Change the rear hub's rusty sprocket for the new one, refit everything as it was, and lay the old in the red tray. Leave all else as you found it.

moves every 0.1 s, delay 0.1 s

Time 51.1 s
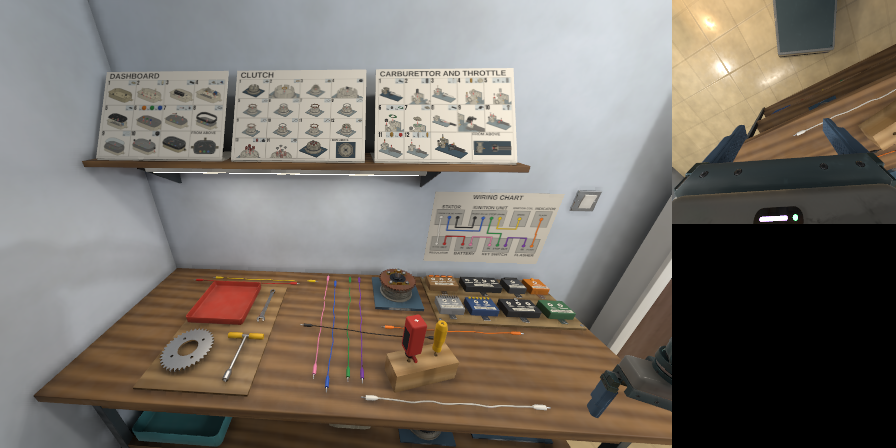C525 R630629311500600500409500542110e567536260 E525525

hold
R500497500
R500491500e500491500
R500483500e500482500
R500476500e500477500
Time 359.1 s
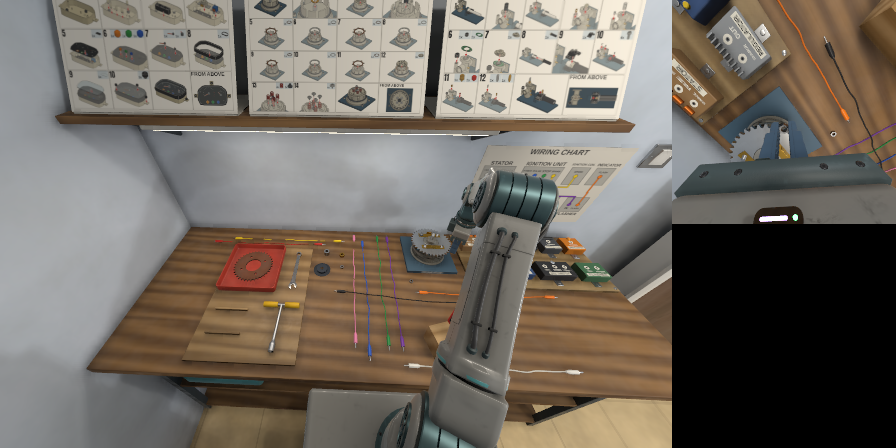C542 R603667400500600500446500416012e572565331 E502541

R491508521500451500500
R494512513500453500500
R498512505501458500500
R500507501501474500500
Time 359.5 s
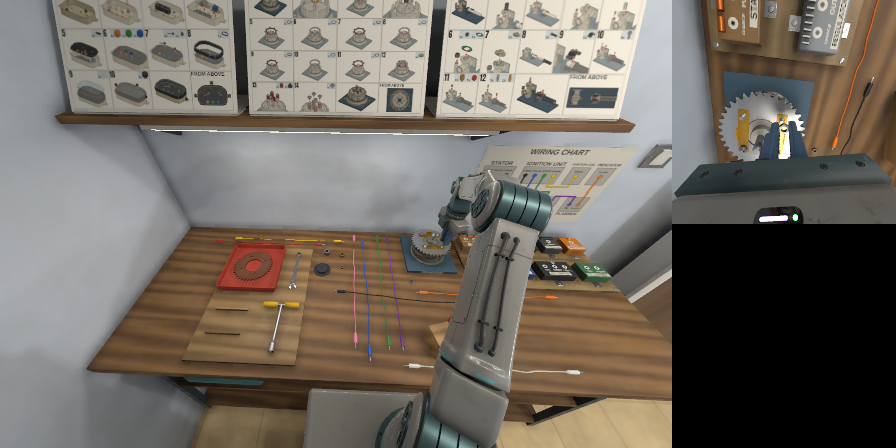C542 R599668411500600499525499403012e576572334 E502541

hold
R500500500500498500500
R500500500
hold
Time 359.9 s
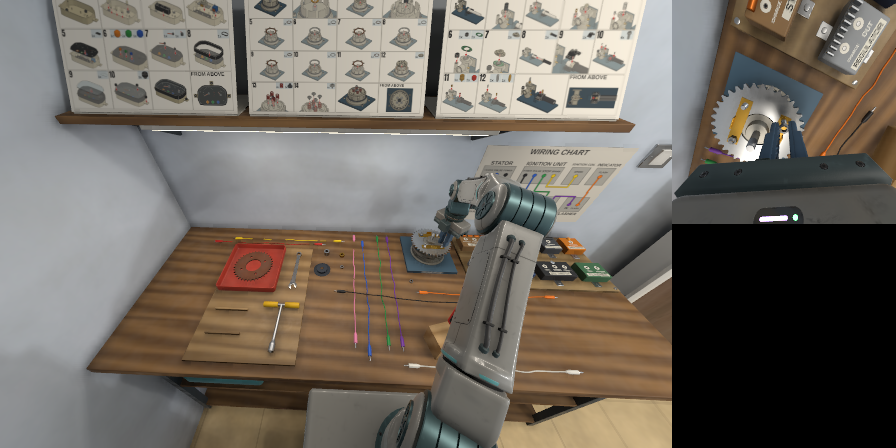C542 R599670411500600500546500411012e578573334 E502541

hold
R499502499
R498503499
R499505499
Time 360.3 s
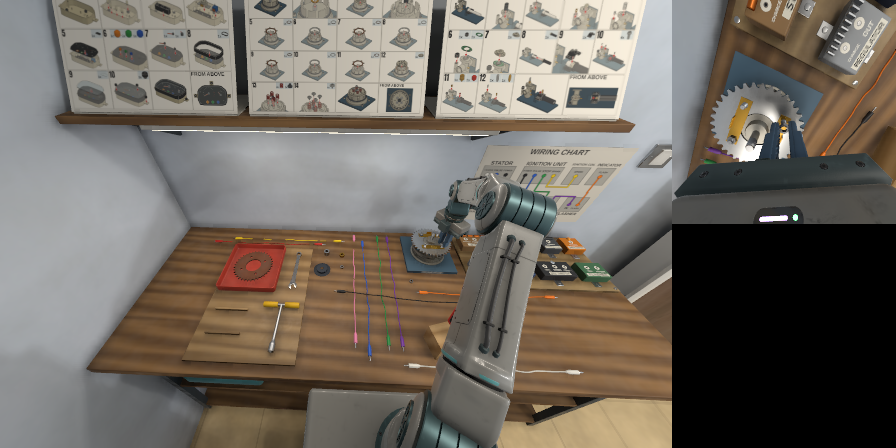C542 R598670411500600500547500412012e578573334 E502541

R500506500
R500505500
hold
hold
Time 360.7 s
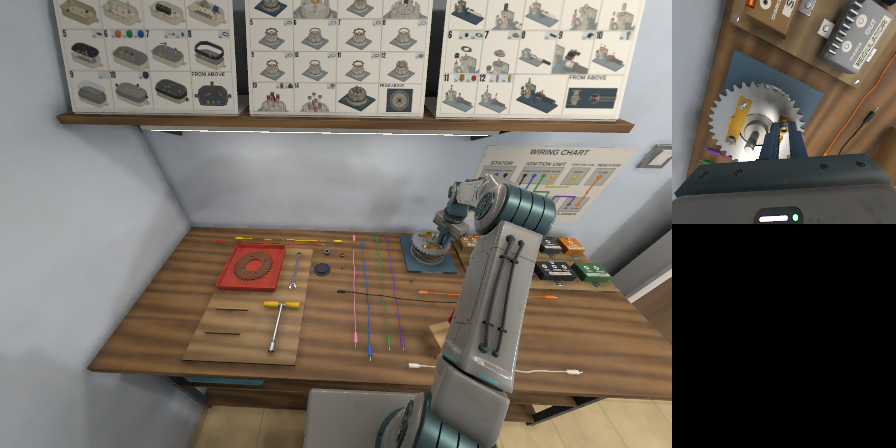C542 R598671411500600500547500412012e578573335 E502541

R500503501
R501502501
R500502502
R499502501
R498502500
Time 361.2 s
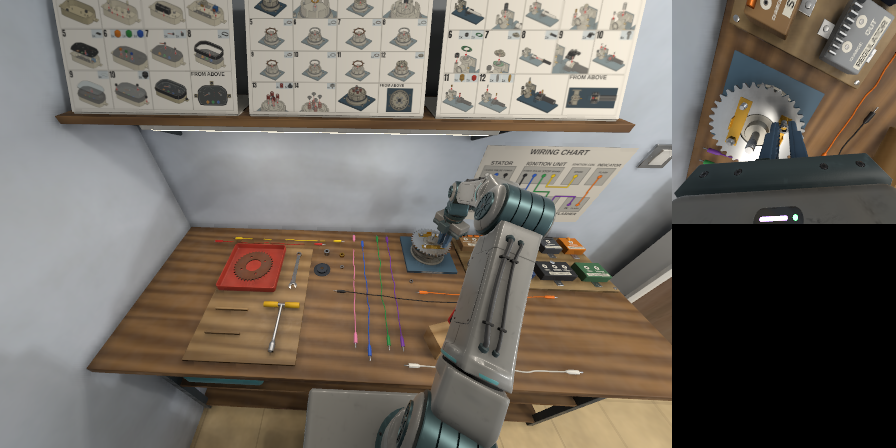C542 R598671411500600500547500412012e578574335 E502541

R498502499
hold
R499502498
R500502497
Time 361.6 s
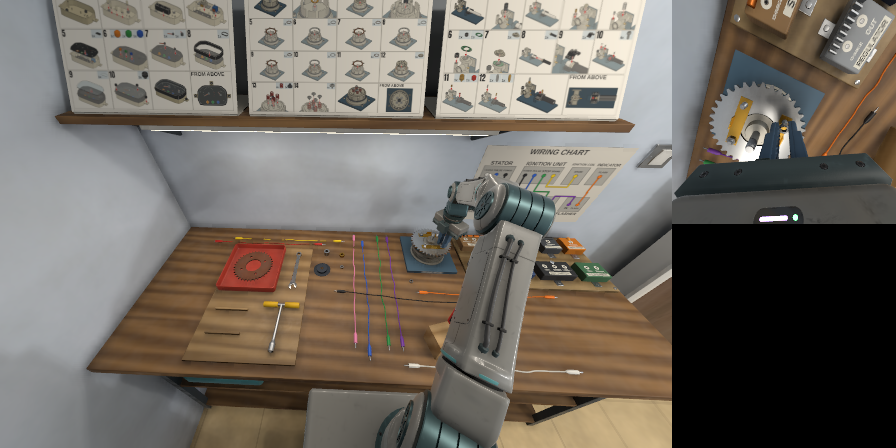C542 R598671411501600501547500412012e577573334 E502541

hold
R501502498
R502502499
hold
